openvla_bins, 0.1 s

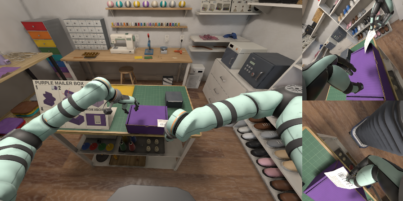R 73 123 499, -10 -24 97, -11 97 23, 0, tips 13 37 104, 14 47 105, 5 37 57. L -100 52 551, 3 69 72, -88 36 -31, 31, tips 12 -17 105, 18 -61 105, 3 -61 105. Base. Head 3 41. Camera 601, 0 -72 -69

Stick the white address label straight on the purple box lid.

128 128 128 128 128 128 0 128 128 128 128 128 128 128 128 128 140 128 138 128 128 128 98 128 128 128 128 128 128 128 128 128 128 128 128 128 128
